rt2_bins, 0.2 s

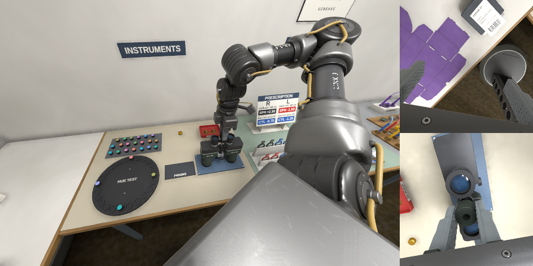R 366 -382 1061, 0 0 -100, -88 48 0, 26. L 372 529 1269, 0 0 -100, 0 -100 0, 110. Base. Head -39 44. Camera 114 -52 1463, 56 -45 -70, -63 -78 0

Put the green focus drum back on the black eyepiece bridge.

0 128 128 121 128 128 128 255 128 128 128 128 128 128 0 128 128 128 128 128
